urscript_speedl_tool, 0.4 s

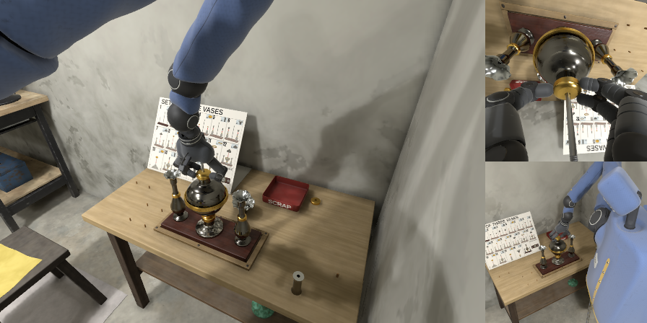R -134 509 713, 6 93 36, -92 -8 37, 39, tips 0 -32 159, 15 30 160, -15 30 160. Base. Camera 1493, -1 54 84, 100 2 0

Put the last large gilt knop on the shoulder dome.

speedl(in_tool([0.001, 0.000, 0.001, 0.00, 0.00, 0.00]), a=5)
rq_move(167)
set_thumb([0.000, -0.017, 0.008])
set_index([0.000, 0.016, 0.009])
set_middle([0.000, 0.017, 0.008])
set_base([0.000, 0.000, 0.000])
